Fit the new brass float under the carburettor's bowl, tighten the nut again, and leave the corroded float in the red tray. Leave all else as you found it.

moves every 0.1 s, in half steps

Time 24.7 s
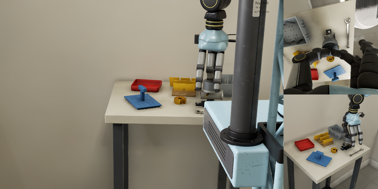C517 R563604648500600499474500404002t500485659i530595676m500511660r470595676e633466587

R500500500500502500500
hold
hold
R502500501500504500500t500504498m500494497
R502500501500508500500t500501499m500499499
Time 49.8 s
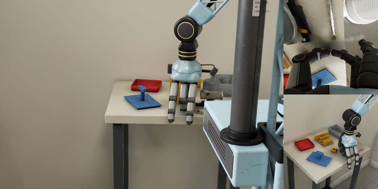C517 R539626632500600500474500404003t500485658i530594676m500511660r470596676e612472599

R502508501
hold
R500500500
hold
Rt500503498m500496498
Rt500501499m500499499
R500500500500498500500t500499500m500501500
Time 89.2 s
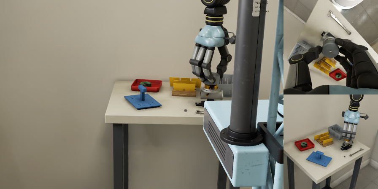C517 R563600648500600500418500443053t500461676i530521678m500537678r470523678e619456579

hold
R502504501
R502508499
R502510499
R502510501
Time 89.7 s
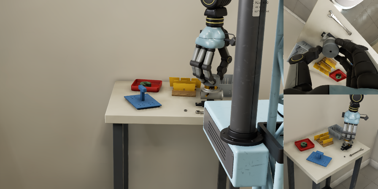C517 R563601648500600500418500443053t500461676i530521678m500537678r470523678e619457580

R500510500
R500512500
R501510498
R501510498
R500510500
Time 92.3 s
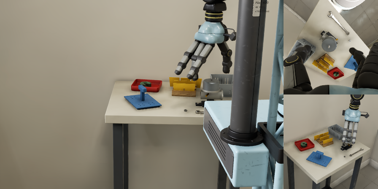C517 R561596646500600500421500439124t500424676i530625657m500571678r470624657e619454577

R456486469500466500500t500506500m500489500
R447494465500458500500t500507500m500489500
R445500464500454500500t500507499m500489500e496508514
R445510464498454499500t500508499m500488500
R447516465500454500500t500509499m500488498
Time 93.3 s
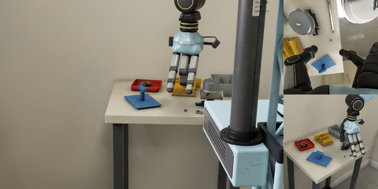C517 R540604632500600500473500404065t500446676i530625657m500535662r470624657e614460585

R500558500t500510492m500490498
R500554500t500511487m500490499
R500548500t500510485m500494500
R500538500t500510489m500495500
R500532500t500509494m500495500
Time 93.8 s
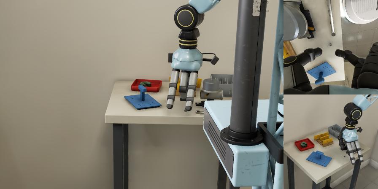C517 R539617632500600500473500404036t500464660i530625657m500523660r470624657e611466593

R502522501t500507498
R501514498t500506500
Rt500505501
R500502500t500506501
Rt500505500
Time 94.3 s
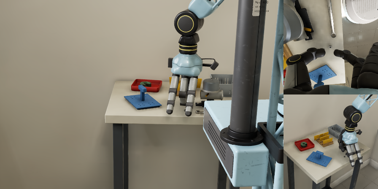C517 R539621632500600500473500404023t500473658i530625657m500519660r470624657e610467595

Rt500505500
Rt500501499m500499499
Rt500502499i500498501m500496498r500497503
Rt500502500i500500499m500501500r500501500
Rt500501500i500500499m500499500r500499500
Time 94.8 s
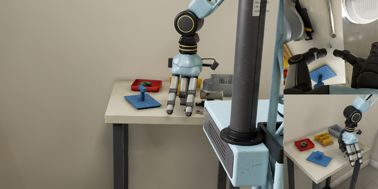C517 R540621632500600500473500404017t500477658i530623658m500517659r470624658e610467595

R500502500t500502500i500502498m500502501r500501499
R501518498r500502498
R501532498500498500500i500501500r500503497
R501534498r500504496
R500524500
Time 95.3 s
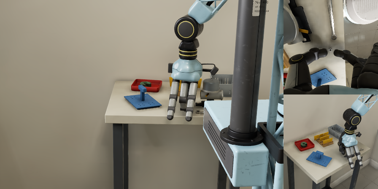C517 R540626632500600500474500403017t500479658i530626656m500519660r470621660e608470597

R501512498
hold
hold
Rt500502500m500499500r500503497
Rt500505500m500495500
hold
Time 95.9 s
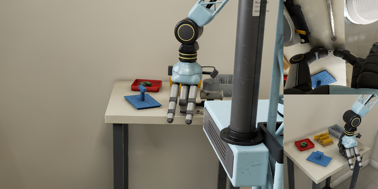C517 R540627632500600500474500403012t500481658i530625657m500516660r470621660e608471598

Rt500504500m500495500
Rt500504500m500495500
Rm500495500
Rt500504500m500495500
Rt500501500m500499500
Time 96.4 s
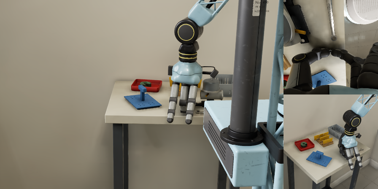C517 R540627632500600500474500403003t500485659i530625657m500511661r470621661e608470598

Rt500501498i500499501m500497498r500503497
Rt500502497i500495504m500494496r500499500
R500498500i500491508r500495504
R500478500t500504498r500493505
R503456503500496500500i500492506r500495504
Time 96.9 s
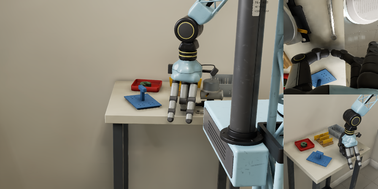C517 R540625632500600500474500403003t500484658i530617664m500510660r470611668e608470597

R512430508500492500500i500492506r500497502e538472467
R521412514500488500500i500492506r500499500e551468458
R537408525500484500500i500492505
R549414534500482500500i500496503r500496502
R561428543498480499500r500493504
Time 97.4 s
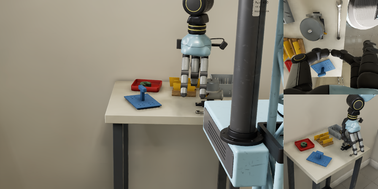C517 R548603638500600501487501401003t500484658i530607671m500510660r470607671e620462586

R568442548498482499500i500498501r500492504
R566462547500486500500i500500499r500494503
R559480541500488500500r500495502
R540498528r500495502
R522512516501496498500
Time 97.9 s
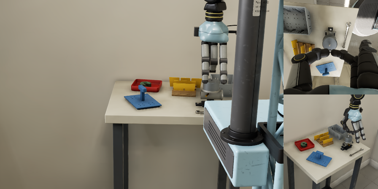C517 R562597647499600500498500400003t500484658i530602674m500510660r470597675e633462583

R509512506
hold
hold
R500498500
hold
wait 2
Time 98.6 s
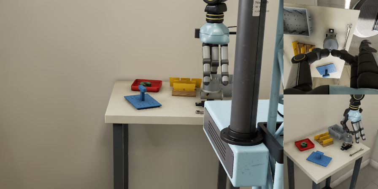C517 R563598648500600500499500400003t500484658i530602674m500510660r470596676e633462583

R500502500
R501506498
R502510499
R502510501
R500510500
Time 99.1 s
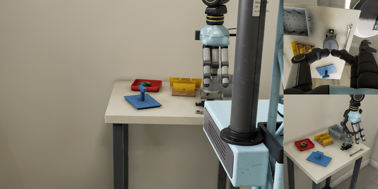C517 R563600648500600500499500400003t500484658i530602674m500510660r470596676e633463584

R500510500
R501510498
R501510498
R500510500
R500510500
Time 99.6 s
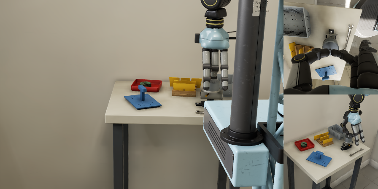C517 R563602648500600500499500400003t500484658i530602674m500510660r470596676e632464585

R500508500
R500508500
R500508500
hold
R500500500
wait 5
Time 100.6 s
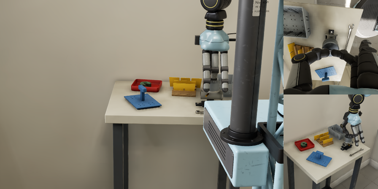C517 R563604648500600500499500400003t500485658i530602674m500511660r470596676e632465586

R500500500500520500500
R500500500499542502500
R498500499499570502500
R498500499500590500500
R498500501500600500500
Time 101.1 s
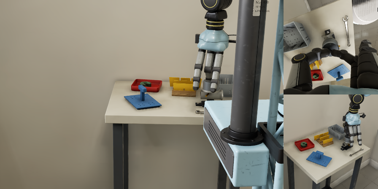C517 R563604648500600500455500411003t500485658i530602674m500511660r470595676e625461584

R498500501500602500500
R498500501500602500500
R498500501500602500500
R498500501500602500500
R499500502500604500500
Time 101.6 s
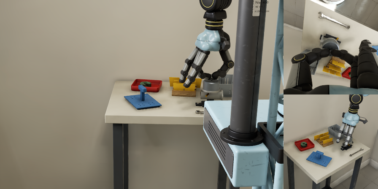C517 R562603648500600500401500483003t500485658i530602674m500511660r470595676e612455579

R499500502500604500500
R499500502499602502500
R499500502499602502500e467492491
R499500502500602500500
R499500502500602500500
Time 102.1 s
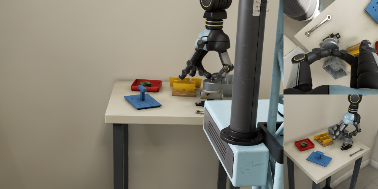C517 R562603648500600500428500569003t500485658i530602674m500511660r470595676e602452577

R499500502500602500500
R502500501500602500500
R502502501500602500500
R502502501500602500500
R502500501500602500500
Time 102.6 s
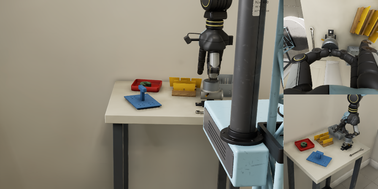C517 R563603649499600500512500599003t500484658i530602674m500511660r470595676e592451574

R501500498500602500500
R501500498500602500500
R501502498500602500500
R501502498501602498500e467500491
R501500498500602500500
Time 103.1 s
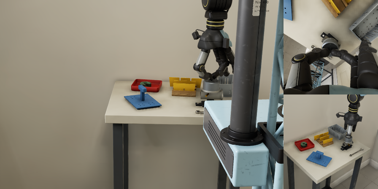C517 R563603649500600500587500549003t500485658i530602674m500511660r470595676e582450571

R501502498500602500500
R501502498498600499500
R499502498498598499500
R499502498500598500500
R499500496500600500500
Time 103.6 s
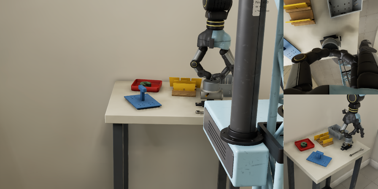C517 R563603648499600500592501462003t500485658i530602674m500511660r470595676e573451568

R499500498500586500500
R499502498501550498500
hold
hold
R501500498498496499500i500506497m500495498
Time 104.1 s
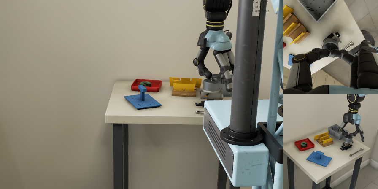C517 R563603648500600501569500428003t500485658i530602674m500511660r470595676e568451567

R501500498498490499500t500501499i500502499m500498499
R500502500500482500500t500499500i500499500m500501500
R500502500500468500500
R500500500500442500500t500499500i500498501m500501500
R500500500500416500500t500498500m500502500
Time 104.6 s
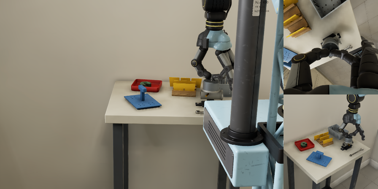C517 R563604648500600500585500447005t500484658i530601674m500512660r470595676e571451568

R502500501500404500500t500497500i500505498m500503500r500505498
R501500502500402500500t500498500m500503500
R499498502500402500500i500510493r500514492
R499498502499402502500i500512491r500516490
R499498502499402502500i500510493r500518488
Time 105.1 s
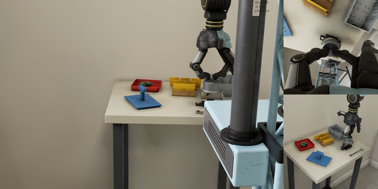C517 R563603648500600500595500532010t500482658i530608670m500515660r470608669e580450570

R499500502500402500500i500515488r500515489e542500512
R500500500500402500500
R500500500500400500500r500506495
R499500502500398500500
R498500501500398500500i500505496
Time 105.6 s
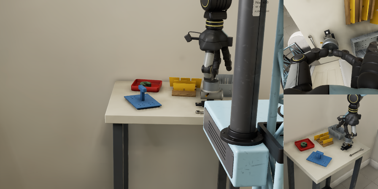C517 R563604649500600500533500595010t500482658i530619662m500515660r470623658e590451573

R498498499500398500500r500501499
R500498500500398500500i500505496
R500500500500398500500
R500500500500398500500
R501500498498398499500
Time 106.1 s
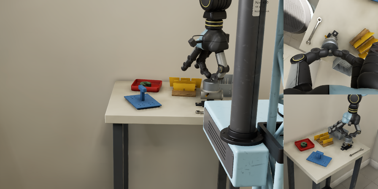C517 R562603649500600501444500583010t500482658i530623658m500515660r470624657e599452575

R499500498498398499500i500502498
R500500500500398500500e546512515
R500500500500398500500
R501500498500398500500
R499500498500398500500
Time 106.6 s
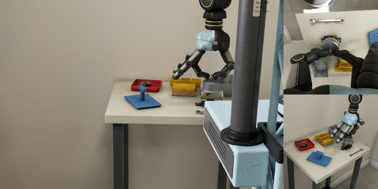C517 R562603648500600500400500504010t500482658i530623659m500515660r470624657e610455579

R501500498500398500500
R502500499500398500500
R502500499500398500500
R500500500500398500500e555524519
R501500498500398500500
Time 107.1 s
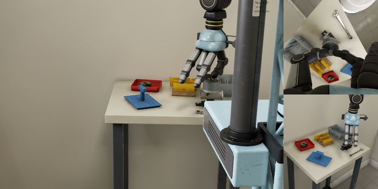C517 R562603648500600500437500422010t500482658i530623659m500515660r470624657e622459583

R502500501500414500500
R502500501500452500500
R500500500500484500500
R498500499
hold
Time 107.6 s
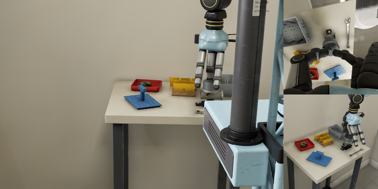C517 R563603648500600500474500404010t500482658i530623659m500515660r470624657e628462585

hold
R500500500500502500500t500501500i500502498m500499500
R500500500500504500500t500505500m500496500
R500500500500506500500m500495500
R500500500500508500500t500505500m500495500
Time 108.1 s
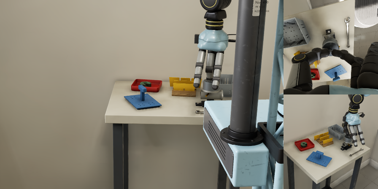C517 R563603648500600500470500404003t500485658i530622659m500512660r470624657e628462585

R500500500500514500500t500499500m500495500
R500500500500528500500t500500499m500499499
R500500500500558500500t500502498i500501499m500496497r500497503
R500500500500586500500t500504497i500497503m500494495r500494505
R498500499500600500500t500505497i500493506m500492495r500493506
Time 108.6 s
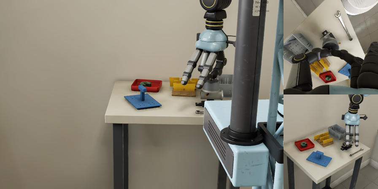C517 R563603648500600500429500430003t500485658i530620661m500511660r470621660e622459583

R498500499500602500500i500491507m500492496r500492506
R498500501500602500500i500491507r500492506
R499500502500604500500i500493505r500492506
R499500502500604500500r500492505
R499500502500602500500i500497502r500492505
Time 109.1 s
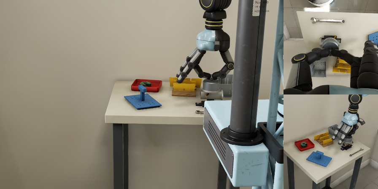C517 R562603648500600500401500516003t500484658i530609669m500510660r470609669e609454579

R499500502500602500500i500497502r500492505e466490489
R500500500500602500500r500492505
R500500500500602500500r500492504
R500500500500602500500
R500500500502602501500r500495502
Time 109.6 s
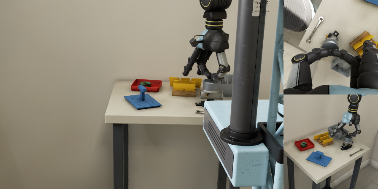C517 R563603649500600500454500589003t500484658i530607671m500510660r470598675e599452576

R500500500502602501500
R500500500500602500500
R500500500500602500500
R501500498500602500500
R501500498500602500500
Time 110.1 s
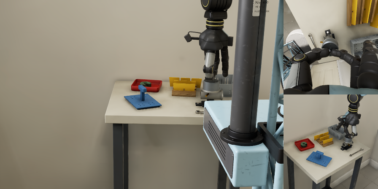C517 R563603649500600500544500590003t500485658i530607671m500511660r470596676e589451573

R501502498500602500500
R501502498500602500500
R501500498500600500500
R499502498500598500500
R499502498500596500500
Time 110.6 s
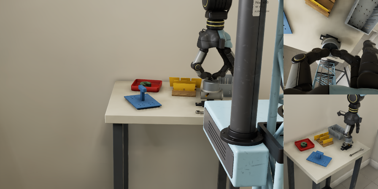C517 R563603648499600501598500521003t500485658i530607671m500511660r470596676e580450570

R499502498498598499500e471502494
R499502498498598499500
R499502498500598500500
R499502498500598500500
R499502498500582500500
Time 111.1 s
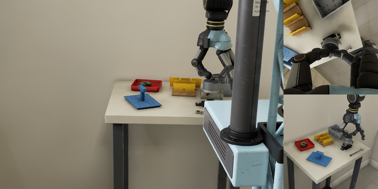C517 R563603648499600500578501437003t500485658i530607671m500511660r470596676e571451567

R499502498498546499500
hold
hold
R499502498501496498500m500494497r500499501
R501502498501490498500t500502499m500497499r500499500
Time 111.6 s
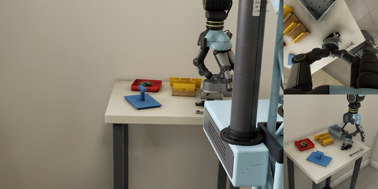C517 R563603648500600500570500429003t500485658i530607671m500511660r470596676e569451567

R501502498500480500500t500499500m500501500r500500499
R500502500500468500500r500501500
R500500500500442500500t500499500r500501500
R502500501500416500500t500498500m500502500
R502500501500404500500t500497500m500503500
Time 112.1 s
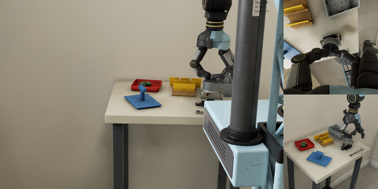C517 R563604648500600500596500471006t500484658i530607671m500513660r470596676e573451568

R501500502500402500500t500498500i500504497m500504500r500507497
R499498502500402500500i500510493m500503500r500517491
R499498502500402500500i500510493m500501500r500521487
R499500502500402500500i500510492r500518487
R500500500500402500500i500507494
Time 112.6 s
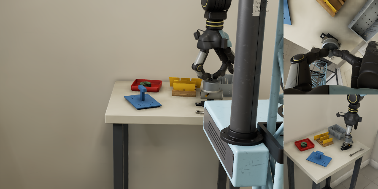C517 R563604649500600500583499556010t500482658i530617664m500516660r470618663e581450570

R500500500500402500500r500508493
R500498500500400500500i500509492e544502514
R498500501498398499500
R499500502498398499500i500505496r500502499
R498500499500398500500i500504496
